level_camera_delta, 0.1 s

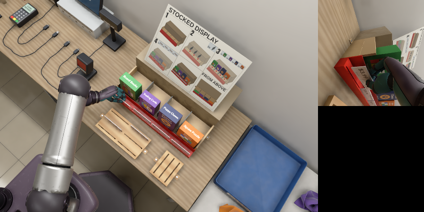R -110 1237 491, 67 71 -22, 56 -29 78, 0, tips 15 39 124, 23 53 125, 6 54 125, -10 42 56, -22 42 51. Base. Camera 1322, 6 94 35, 100 -7 0

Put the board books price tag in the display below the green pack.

R501509501501501500500t501506498i499497499m500497498r500500500l501500500 B500500500
